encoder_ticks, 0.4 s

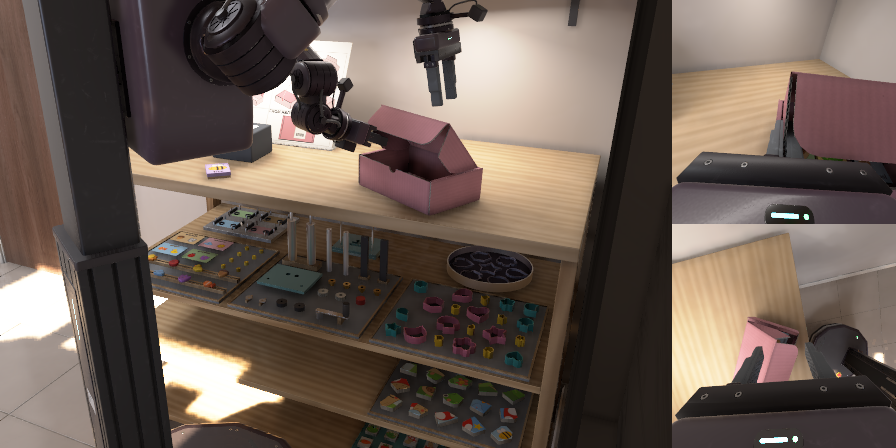R joints 132 9 -127 85 -74 35 41, 542 -104 239, 9 -17 -98, -91 -42 -1, 59. L joints 99 24 -125 116 -59 -72 3, 550 102 100, 91 4 -41, 6 -100 2, 2. Torso joints 734. Base. Camera -309 -1004 506, 51 76 -40, 83 -55 0
3547,2156,605,3018,1202,2442,2519,59,3173,2321,621,3366,1376,1231,2076,2,734,0,0,2048

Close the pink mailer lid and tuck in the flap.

3499,2024,538,2817,1213,2650,2605,59,3175,2320,618,3368,1380,1229,2078,1,733,0,0,2048
